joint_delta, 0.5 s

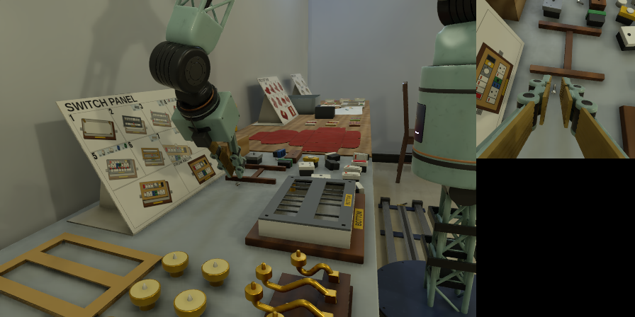R joints -47 64 88 -28 62 158, 615 414 55, -2 -63 -78, -100 1 1, 17. Torso joints 224. Base. Camera 291 1154 304, 37 -89 -26, -93 -38 -5

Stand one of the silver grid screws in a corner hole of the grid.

R477560427467626523500 B500500500
